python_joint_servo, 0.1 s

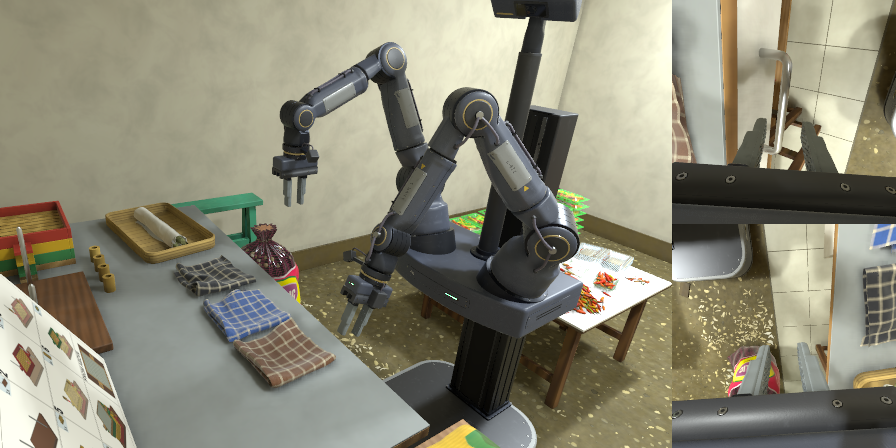R joints 14 11 8 102 -23 66 -88, 411 -319 952, 0 0 -100, 100 1 0, 28. L joints -50 56 -25 113 -63 10 4, 456 8 760, 41 0 -91, -91 -1 -41, 36. Torso joints 444. Base. Camera 1046 675 1390, -57 -72 -39, -80 59 7
right.servo_j([0.250, 0.195, 0.132, 1.779, -0.409, 1.159, -1.537])
right.gripper.move(0.028)
left.servo_j([-0.871, 0.978, -0.440, 1.969, -1.096, 0.179, 0.078])
left.gripper.move(0.036)
torso.move(0.444)
base.move(0.000, 0.000, 0.000)

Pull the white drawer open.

left.servo_j([-0.900, 1.022, -0.485, 1.957, -1.107, 0.135, 0.114])
